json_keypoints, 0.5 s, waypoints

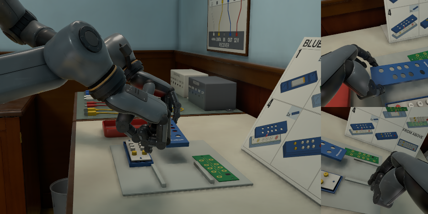R 408 -155 70, 9 26 -96, 95 -30 1, 0, tips 23 43 81, 23 47 124, 6 44 75, -13 40 67. L 515 95 62, -3 -46 -89, -100 -5 7, 28, tips 17 -16 124, 26 -75 125, 6 -45 63, -14 -43 57. Camera 230 -805 275, 29 94 -19, 95 -30 0
{"right": {"points": [397.2, -186.1, 185.4, 398.9, -151.7, 70.0, 417.9, -157.8, 70.2], "thumb": [23.5, 43.5, 80.8], "index": [23.5, 47.1, 123.8], "middle": [5.6, 43.6, 75.3], "ring": [-13.1, 40.1, 67.0]}, "left": {"points": [518.8, 150.7, 168.0, 491.0, 93.7, 63.4, 538.4, 96.2, 60.2], "thumb": [17.2, -16.1, 123.6], "index": [26.1, -75.1, 124.8], "middle": [5.6, -45.2, 63.4], "ring": [-13.6, -43.0, 56.8]}}

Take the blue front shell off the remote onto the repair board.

{"right": {"points": [399.0, -193.9, 186.1, 399.0, -158.1, 71.2, 418.0, -164.3, 71.0], "thumb": [23.5, 44.1, 80.8], "index": [23.5, 46.8, 124.0], "middle": [5.6, 43.5, 75.5], "ring": [-13.0, 40.2, 67.1]}, "left": {"points": [520.0, 151.2, 153.4, 500.7, 94.5, 48.2, 531.9, 96.3, 46.2], "thumb": [23.0, -49.5, 114.4], "index": [23.1, -42.6, 113.6], "middle": [5.6, -45.3, 63.5], "ring": [-13.5, -43.1, 56.8]}}
